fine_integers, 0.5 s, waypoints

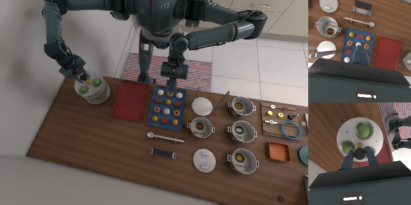R 512 -308 206, 1 2 -100, -96 28 -1, 37. L 512 169 244, 50 0 -86, 0 -100 0, 0. Base. Camera 817 187 833, -35 -13 -93, -21 97 -6
51210,-30830,20644,-18753,24959,91,3731,51201,16857,24428,-30293,7,-8152,0,0,0,0

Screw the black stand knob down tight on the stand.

49847,-30049,25861,-18727,24953,94,4791,51151,16877,24432,-30290,9,-8165,25,-12,-1,-1
